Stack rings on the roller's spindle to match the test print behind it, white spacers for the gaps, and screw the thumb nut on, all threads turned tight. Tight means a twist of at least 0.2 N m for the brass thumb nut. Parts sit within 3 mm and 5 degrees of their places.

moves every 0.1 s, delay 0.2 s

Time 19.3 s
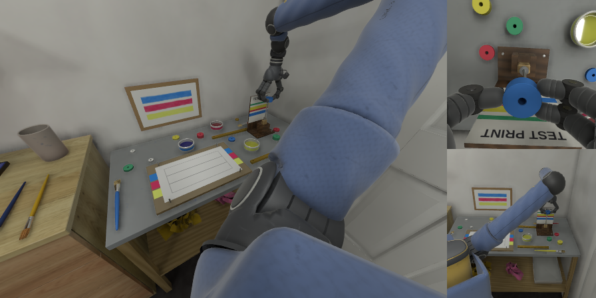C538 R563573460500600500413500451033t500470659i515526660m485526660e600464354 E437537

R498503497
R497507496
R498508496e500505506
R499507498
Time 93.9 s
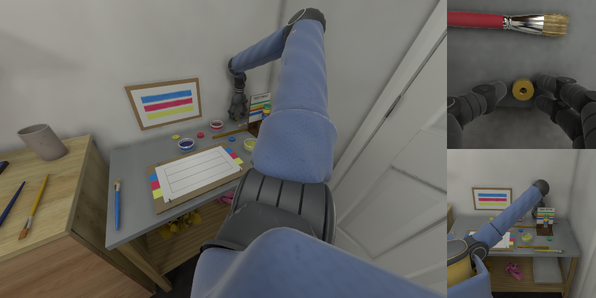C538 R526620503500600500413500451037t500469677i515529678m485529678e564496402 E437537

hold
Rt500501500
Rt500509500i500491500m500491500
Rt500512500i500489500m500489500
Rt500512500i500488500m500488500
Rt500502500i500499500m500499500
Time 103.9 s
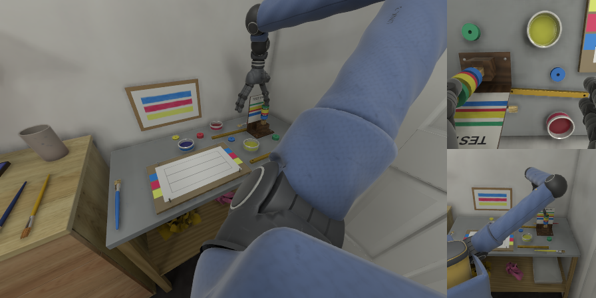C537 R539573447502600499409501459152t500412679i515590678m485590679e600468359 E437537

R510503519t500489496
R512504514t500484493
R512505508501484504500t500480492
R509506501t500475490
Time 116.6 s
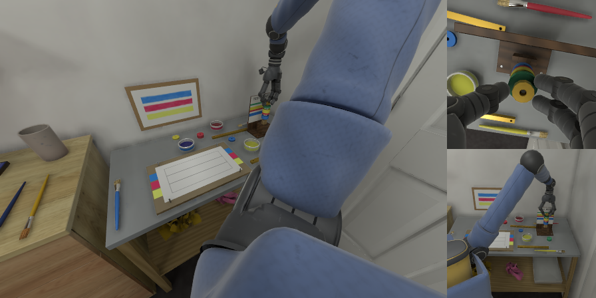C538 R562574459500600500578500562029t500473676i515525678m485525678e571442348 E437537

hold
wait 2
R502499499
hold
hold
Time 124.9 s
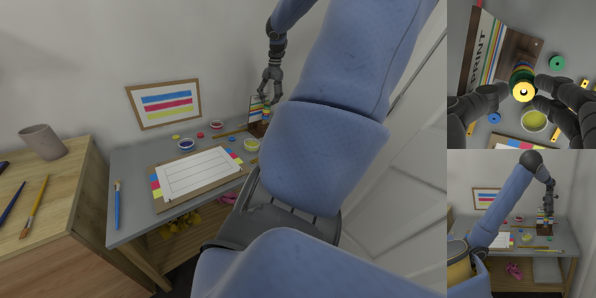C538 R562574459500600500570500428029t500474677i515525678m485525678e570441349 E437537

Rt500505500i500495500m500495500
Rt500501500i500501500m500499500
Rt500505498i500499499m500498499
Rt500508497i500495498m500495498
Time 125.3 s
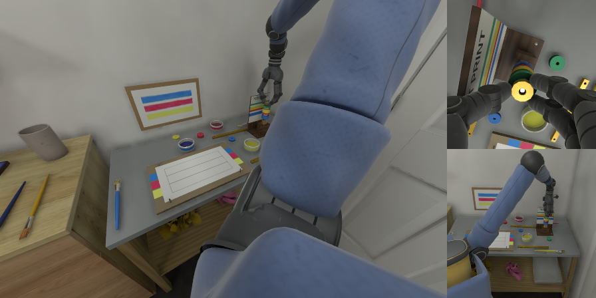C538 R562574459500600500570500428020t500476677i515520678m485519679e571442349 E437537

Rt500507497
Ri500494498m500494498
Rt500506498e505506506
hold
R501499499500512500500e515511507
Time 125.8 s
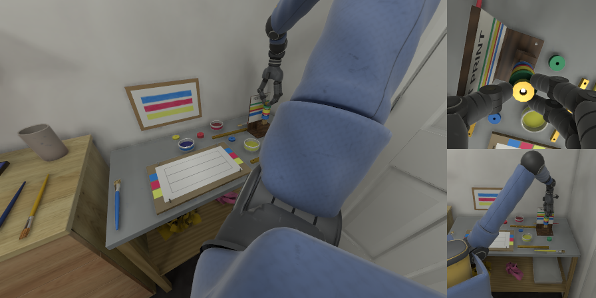C538 R562574459500600500570500428019t500478676i515520678m485519678e572443349 E437537

R501499499500533500500
R502499500500549500500
R502499500500555500500t500508498i500494498m500494498
R501499499499556500500t500509497i500493498m500493498
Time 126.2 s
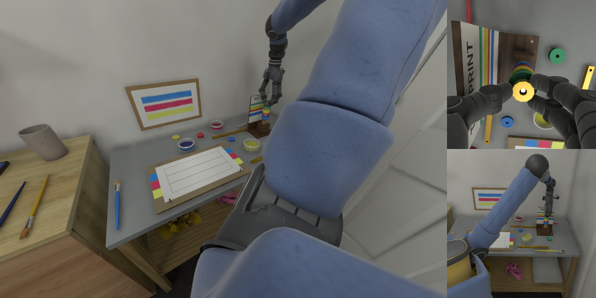C538 R562574460500600500535500406019t500478676i515520678m485519678e581448350 E437537

R502499499499556500500
R502499499499556500500
R501499498499554500500i500492498
R501499498499553500500
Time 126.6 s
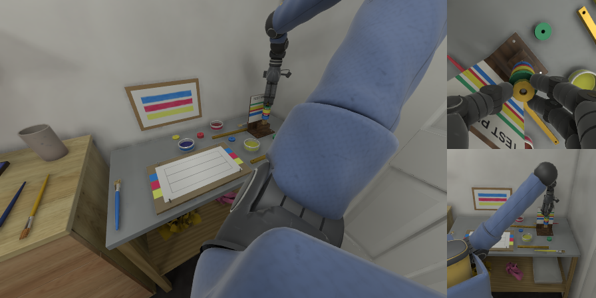C538 R563574460500600500456500410018t500479676i515520678m485519678e592456352 E437537

R501499498499553499500
R501499498499552499500
R500499498499548500500e507512507
R500499498500545500500
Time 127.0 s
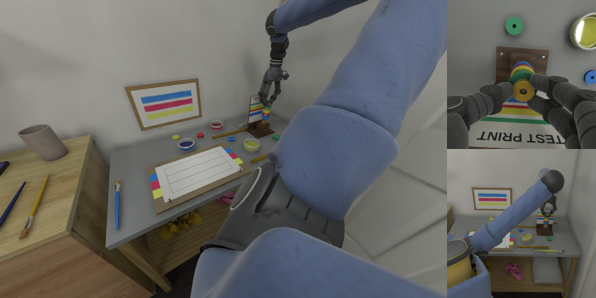C538 R563574459500600500409500457018t500479676i515520678m485519678e598462354 E437537

R500499497500545499500
R500500497499548500500e510518510
R500499498499550500500
R499499498499551500500
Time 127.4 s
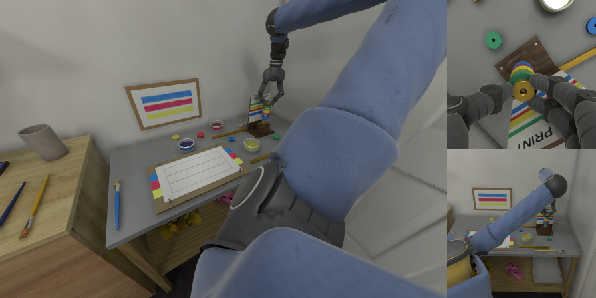C538 R563574459500600500405500532018t500479676i515520678m485519678e604469355 E437537

R499499498499550500500
R499499498499550500500
R499499498500550500500
R499499498500548500500e502509507
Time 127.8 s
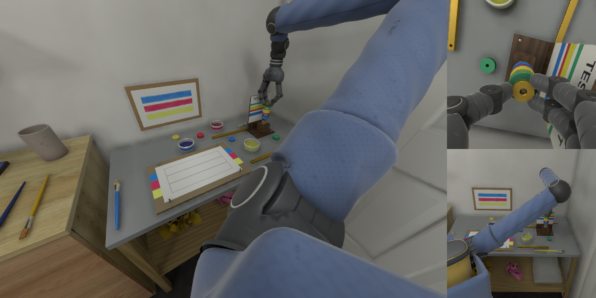C538 R563574458500600500452500588018t500479676i515520678m485519678e609476357 E437537

R499499499499546500500
R498499499499545500500e496501506
R498499500499545500500e493495503
R499499499499541500500
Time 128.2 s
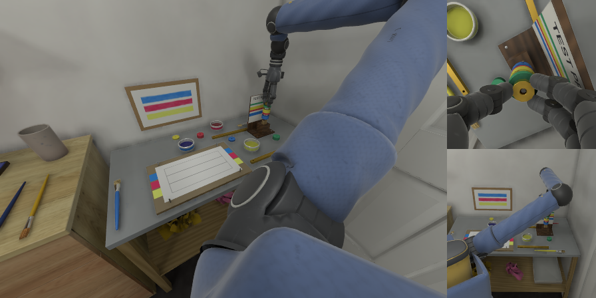C538 R562574458500600500510500600018t500479676i515520678m485519678e611479358 E437537

R500499499500525500500
hold
hold
hold
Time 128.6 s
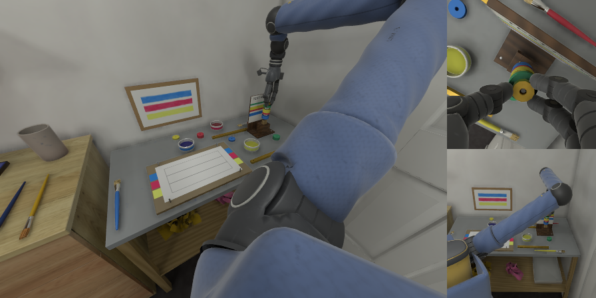C538 R562574459500600500554500584018t500478676i515519678m485518678e610478358 E437537

Rt500504499i500497499m500497499e494495503
R500497499500497500500t500499500i500501500m500501500e489487500
R500495498500484500500t500498500i500502500m500502500e484480497
R500493498500470500500t500497500i500503500m500503500e484481497
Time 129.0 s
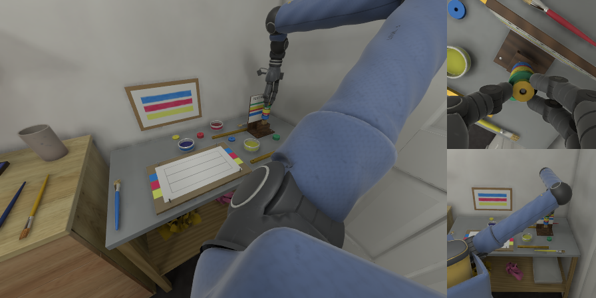C538 R562574459500600500553500585019t500478676i515520678m485519678e609477358 E437537

R500491498501462500500t500497500i500503500m500504500e486483497
R501492499501456500500m500503500
R501494499501451500500t500499500i500502500m500504500
R501496499501452500500i500502500
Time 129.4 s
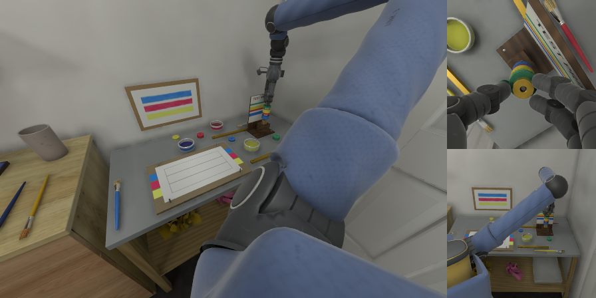C538 R562572458500600500512500599026t500474677i515523678m485522678e604468355 E437537

R501498498500455500500e491494501
R501498499500455500500
R501498500501451500500
R500498500501448500500
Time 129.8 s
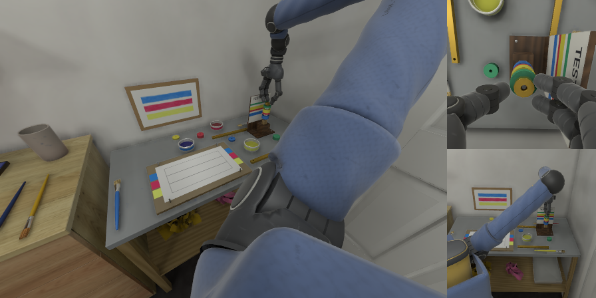C538 R563571458500600500446500584029t500474677i515525678m485525678e599462353 E437537

R500498499501447500500t500499500
R501498500500446500500e477483500
R500498500500446500500
R500498500501446500500
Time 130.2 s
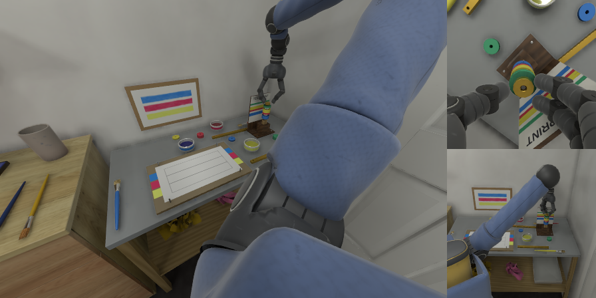C538 R563571459500600500401500514029t500473677i515525678m485525678e590454351 E437537

R499499500501446501500
R500498499501444501500e474485501
R499498499501444500500
R499498499501444500500
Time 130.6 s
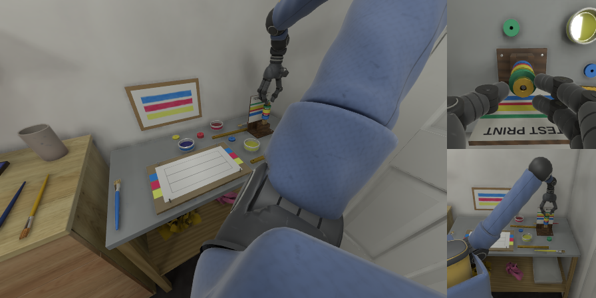C538 R563571459500600499415500448030t500473677i515525678m485525678e582448349 E437537

R499500499501446500500e483495505
R500501499501448501500e493501505
R500503499501449501500e499504506
R500503499501449500500e500504507
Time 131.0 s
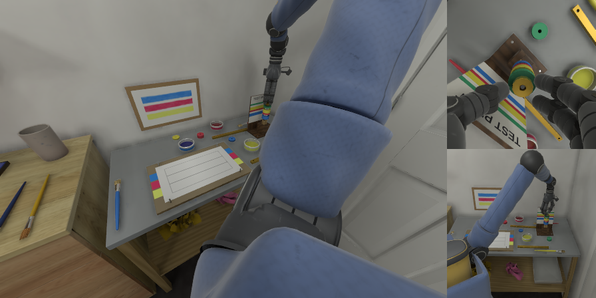C538 R563571460501600500478500402030t500473677i515525678m485525678e571442349 E437537

R499502498501449500500e500503507
R499502497501449500500e499503507
R499502498500458500500e499504507
R499501498500478500500
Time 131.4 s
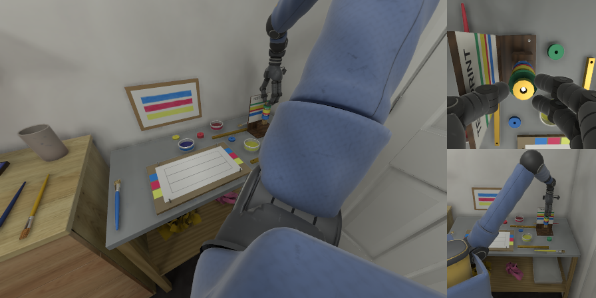C538 R562573459500600500559500419030t500473677i515525678m485525678e570442349 E437537

R500499499
hold
hold
Rt500508500i500495500m500492500
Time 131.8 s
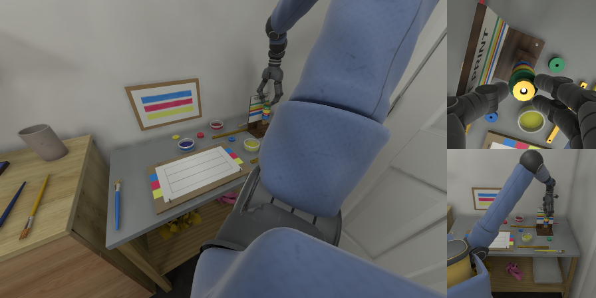C538 R562574459500600500573500432030t500473677i515525678m485525678e570442349 E437537

R501499499t500511500m500490500e507507506
Rt500505500i500495500m500495500e509508506
Ri500499499
Rt500504498i500496499m500497498
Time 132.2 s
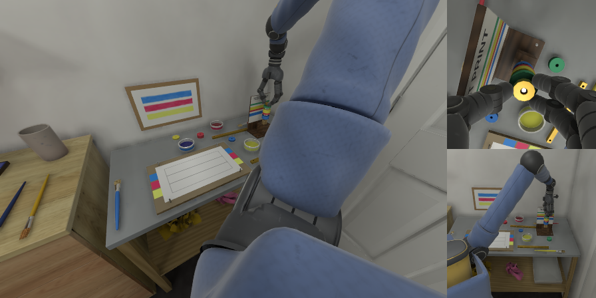C538 R562574460500600500573500432020t500479677i515522678m485520679e571442349 E437537

R500499499500499500500t500509497i500494498m500494498
Rt500511496i500492498m500492497
hold
Rm500491497
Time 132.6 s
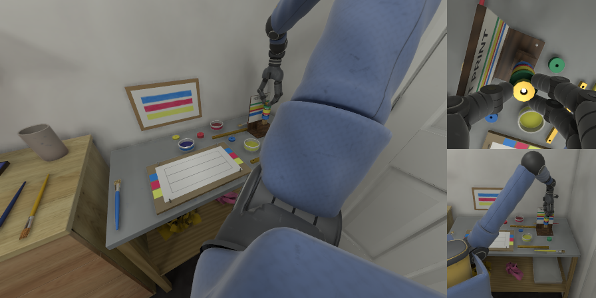C538 R562574460500600500574500432019t500479677i515521678m485520678e572443349 E437537

Re507506505
R501499498500511500500
R501500499500532500500
R501500499500548500500
R502500500500555500500
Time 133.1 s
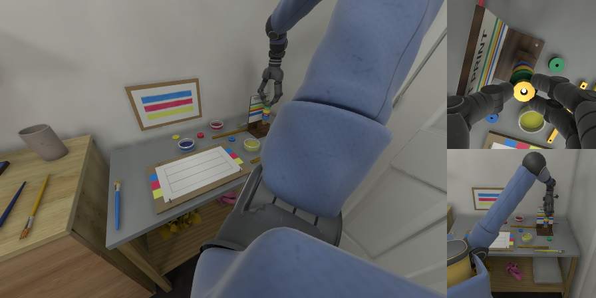C538 R562574460500600500570500428018t500479677i515521678m485520678e575444350 E437537

R502499500500556500500
R501500499499556500500
R501500499499555500500
R501500498499555500500
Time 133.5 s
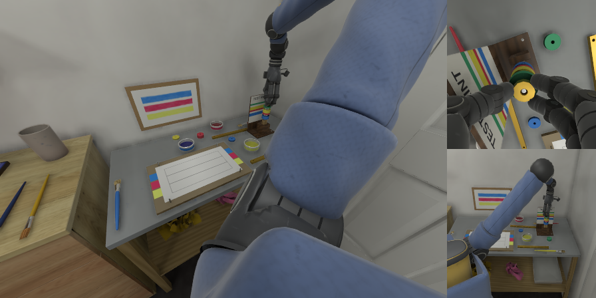C538 R563574460500600500502500400018t500479677i515521678m485520678e586451351 E437537

R501499498499554500500
R501499498499553500500
R501499498499552499500
R500500498499548499500e509515509
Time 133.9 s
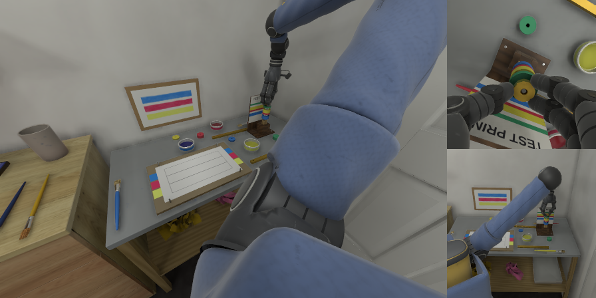C538 R563574460499600500423500436018t500479676i515521678m485520678e598462353 E437537

R500499498499545500500e505511507
R500499498500545500500
R500499498500548500500
R500499498499550500500
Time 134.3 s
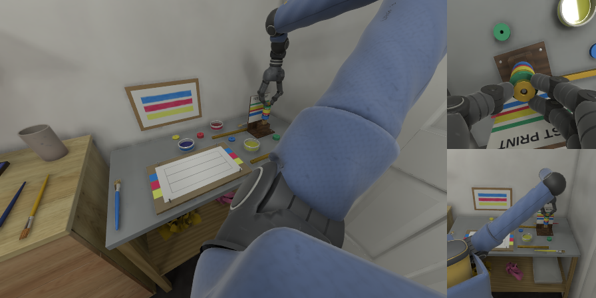C538 R563574459500600500400500500018t500480676i515521678m485520678e602467355 E437537

R500499498499550500500
R499499498499550500500
R498499498499551500500
R499499498499551500500e506515510
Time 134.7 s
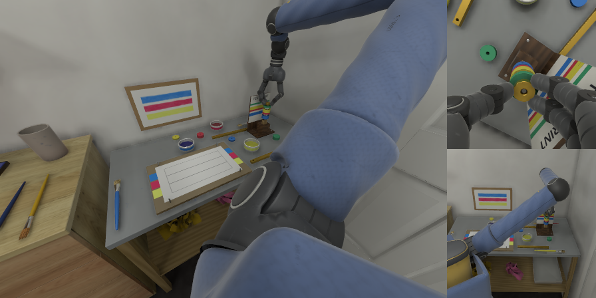C538 R563574459500600500419500559018t500480676i515521678m485520678e607473356 E437537

R499499499499548500500e502509507
R499499499500546500500e500506506
R499499499500545500500e495498503
R499499499499544500500e494496503
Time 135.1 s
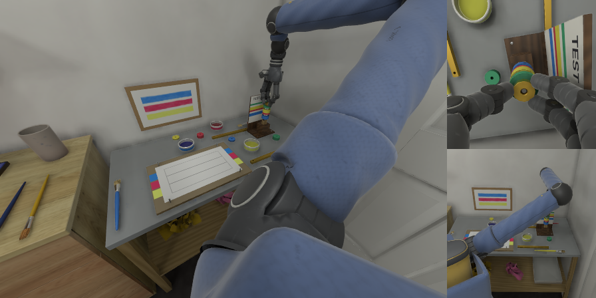C538 R563574458500600500487500599018t500479676i515521678m485520678e610478358 E437537

R499499499499541500500
R499499499500527500500
R500499499
hold
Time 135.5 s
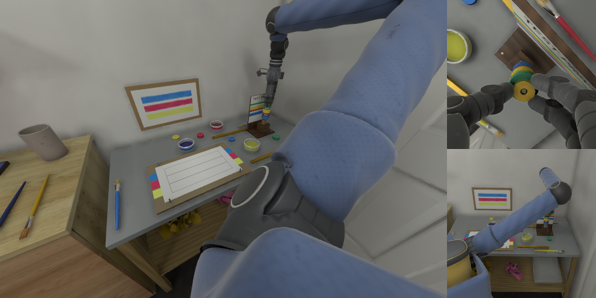C538 R562574459500600500541500591018t500479676i515521678m485520678e610477358 E437537

hold
hold
hold
hold
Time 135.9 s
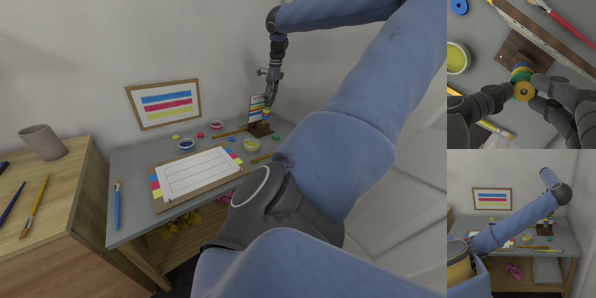C538 R562574458500600500549500587018t500479676i515521678m485520678e610478358 E437537

Rt500505498i500496499m500496499e494496503
R500497499500498500500t500501500i500499500m500499500e490488500
R500495498500484500500t500499500i500502500m500502500e485480497
R500493498500469500500t500498500i500503500m500503500e485480496
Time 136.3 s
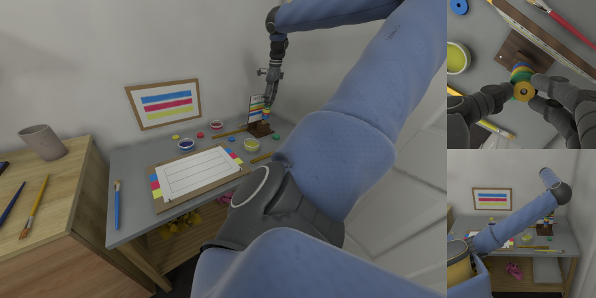C538 R562574459500600500549500587019t500479677i515521678m485520678e609477358 E437537

R501491498501461500500t500497500i500504500m500504500e486483497
R501492499501456500500t500497500e487485497
R501494499501452500500t500497500e485485498
R501496499501452500500e487488499
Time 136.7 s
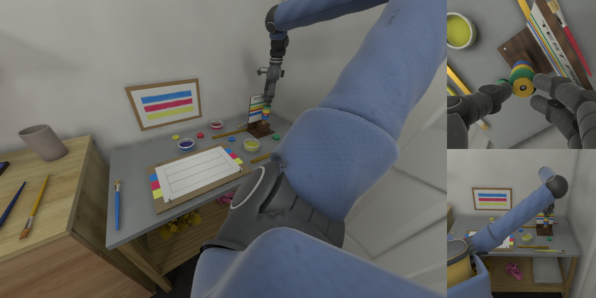C538 R563572458500600500506500600025t500476677i515524678m485523678e604469355 E437537

R501498499500454500500m500501500e492495502
R501498499500455501500t500499500
R501498500501452501500
R500498500501449500500
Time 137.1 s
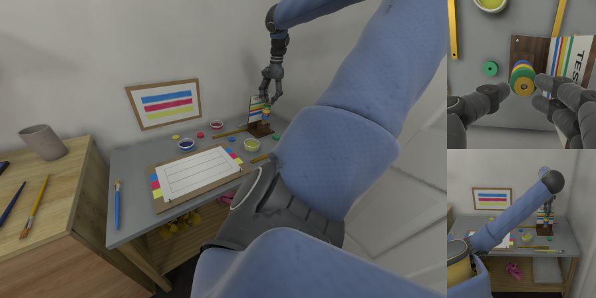C538 R563571459500600500441500581029t500474677i515526679m485525678e599462353 E437537

R500498500501448500500e477483500
R500498500501448500500
R500498500501447500500
R500498500501446500500
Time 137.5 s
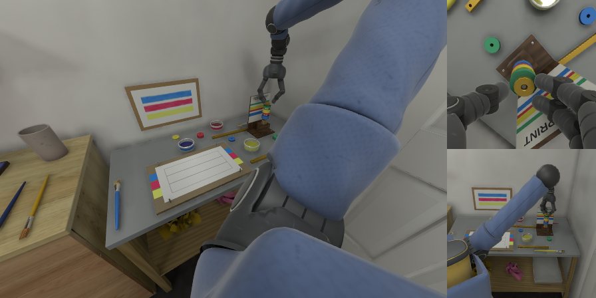C538 R563571459500600500402500520030t500473677i515526679m485525678e592456351 E437537

R500499500501446500500
R500498499501446500500
R499498499501446500500e473486502
R499498499501447500500
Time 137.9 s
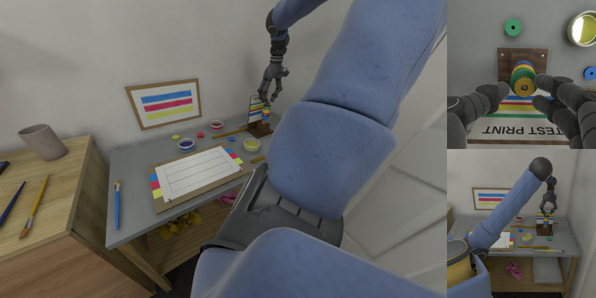C538 R563571460500600500423500437030t500473677i515526679m485525678e580447349 E437537

R499499499501448501500e481493504
R500500499501449501500e491499505
R499502499501450501500e498503506
R499503498501450500500e500504507
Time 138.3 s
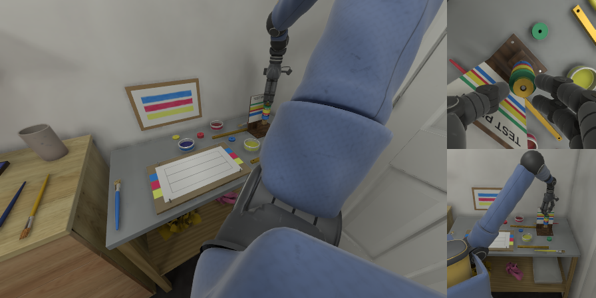C538 R563571460500600500488500401030t500473677i515526679m485525678e571442348 E437537

R499503498501450500500e500504507
R499502498501450500500e499504507
R500502498500450500500e499504507
R500501498500461500500
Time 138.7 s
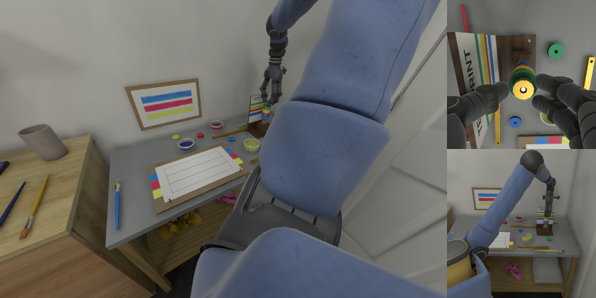C538 R562573460500600500557500418030t500473677i515526679m485525678e571442349 E437537

R500500498500481500500e501503506
hold
hold
hold
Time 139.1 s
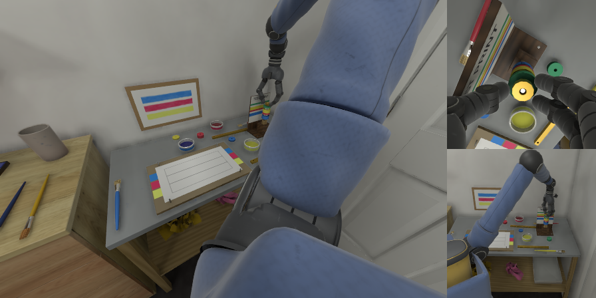C538 R562574459500600500582500443030t500473677i515526679m485525678e570442349 E437537

Rt500506500i500494500m500494500
Re506507505
Rt500506500i500494500m500494500
R500499499t500501499i500493499m500494499
Rt500504499i500496499m500497499
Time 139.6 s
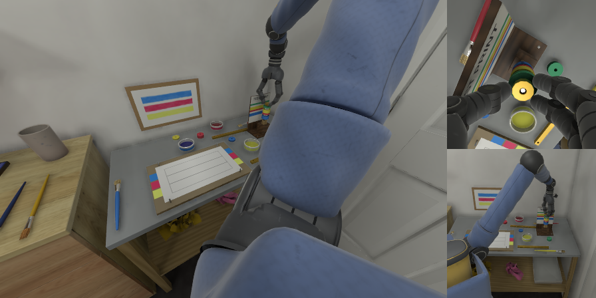C538 R562573459500600500582500443022t500477677i515522679m485522679e571442349 E437537

Rt500510496i500493497m500493497
Rt500516494i500491496m500490496
Rt500516494i500489496m500489496
Ri500489496
Re509507505
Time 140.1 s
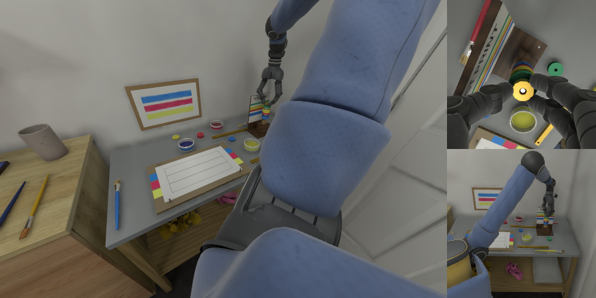C538 R562574459500600499582499443018t500479676i515519678m485519678e572443349 E437537

R501499498501512500500m500489496e517512506
R501500499500533500500
R502500500500549500500
R502500500500554500500
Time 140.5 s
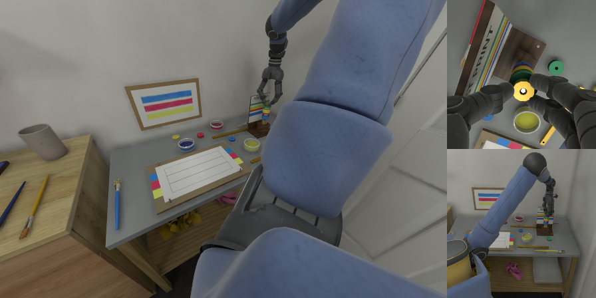C538 R562574459500600500574500433018t500479676i515519678m485519678e575444349 E437537

R501499499500555500500
R501499499499556500500
R501499499499555500500
R502500499499554500500
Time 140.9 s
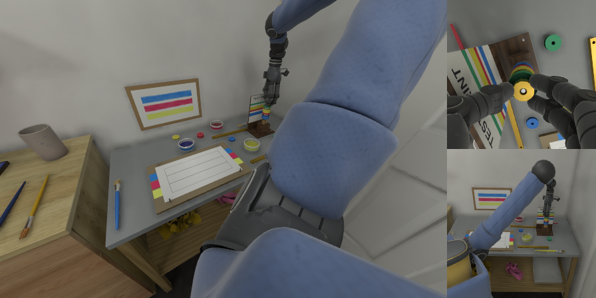C538 R562574460500600500505500400017t500479676i515519678m485519678e586451351 E437537

R502499499499553500500
R501499498499553500500
R501499498499552500500
R500499498499549500500e508513508
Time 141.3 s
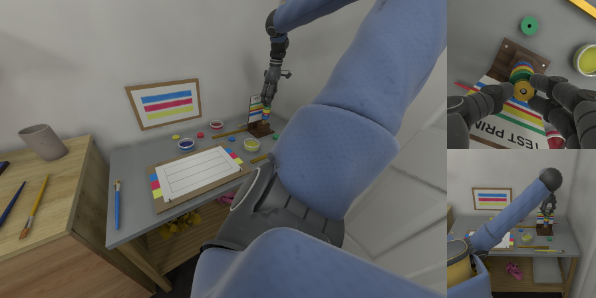C538 R563574460500600500433500426017t500479676i515519678m485519678e596460353 E437537

R500499498499546499500
R500499498499545499500
R500499498500546500500
R501499498500548500500
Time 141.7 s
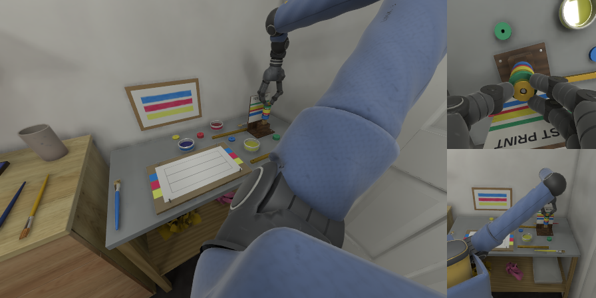C538 R563574459500600500400500495017t500479676i515519678m485519678e603467355 E437537

R500499497499550500500e509517509
R499499498499551500500
R499499498499549500500
R499499498499547500500
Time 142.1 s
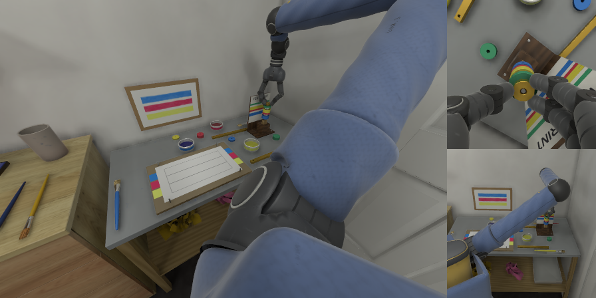C538 R563574459500600500422500562017t500479676i515519678m485519678e608474357 E437537

R499499498499545500500e502509507
R499499499499544500500
R499499499500543500500e496499504
R499499499500544500500e494495502
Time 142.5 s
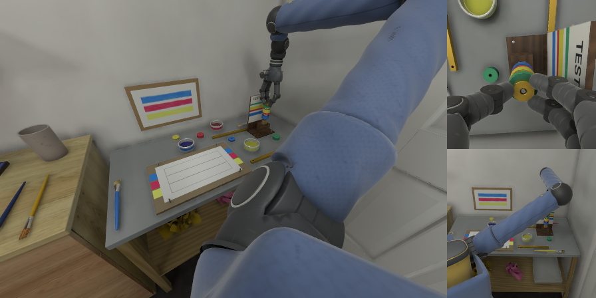C538 R563574458500600500469500595017t500479676i515519678m485519678e610478358 E437537

R499499498499546500500
R499499499499546500500
R500499500500532500500
hold
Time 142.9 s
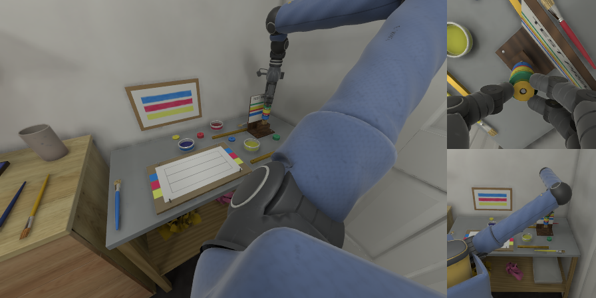C538 R562574458500600500534500594017t500479676i515519678m485519678e610477358 E437537

R499499498500502500500
hold
R499499499500500500500
R500499499t500512496i500491497m500491497
